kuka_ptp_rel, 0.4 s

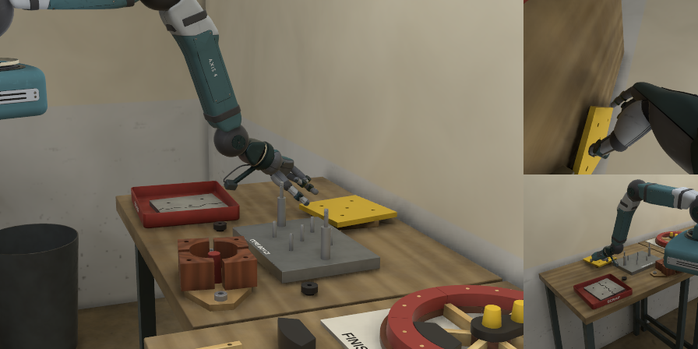R joints 10 77 84 -40 -63, 721 -137 902, 45 -62 -64, 81 58 0, 56, tips 15 -2 124, 15 94 126, 6 43 74. Torso joints 848. Base. Camera -366 -1350 1361, 60 76 -24, 79 -62 0

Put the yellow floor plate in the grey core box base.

PTP_REL {A1 0.40, A2 6.50, A3 -6.48, A4 -1.19, A5 -1.79}
GRIP(55.4)
